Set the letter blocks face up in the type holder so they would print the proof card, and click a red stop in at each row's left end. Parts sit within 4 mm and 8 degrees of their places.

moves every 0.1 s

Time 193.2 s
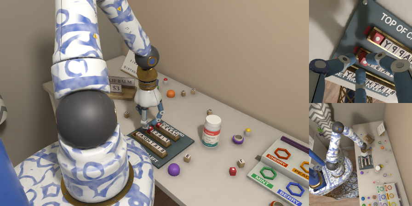C534 R492644428500600500570500428019t500484647i515509647m484509647e456514402

Rt500506500i495497500m505497500
Rt500505500i495497500m505497500
Rt500505500m505497500
Rt500506500i495497500m505497500
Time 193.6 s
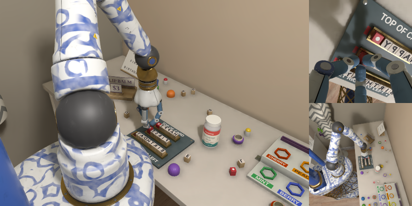C534 R492644428500600500570500428007t500490647i510506647m489506647e456514402

Rt500505500i495497500m505497500
Rt500505500i495497500m505497500
Rt500502499i497498499m504498499
Rt500505497i494496496m506496496
Rt500506497i493496496m506496496
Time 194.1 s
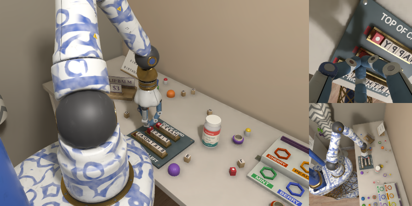C534 R492644428500600500570500428000t500494647i507504647m493504647e456514402

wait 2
R500502500t500505498
R500507500
R500510500
R500510500
